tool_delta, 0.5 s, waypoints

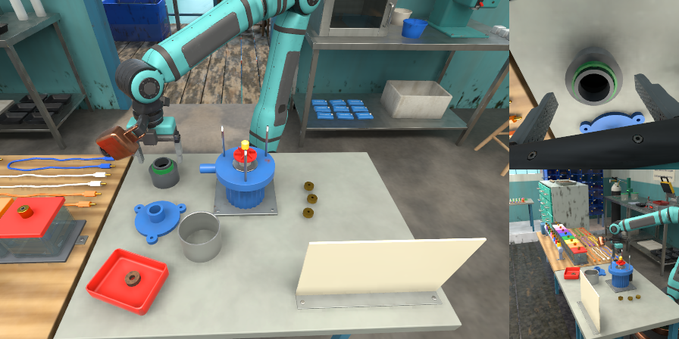R -253 499 603, 0 100 0, 100 0 4, 96. Camera 582, 1 66 75, 100 -2 0

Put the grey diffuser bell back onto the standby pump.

R500499545
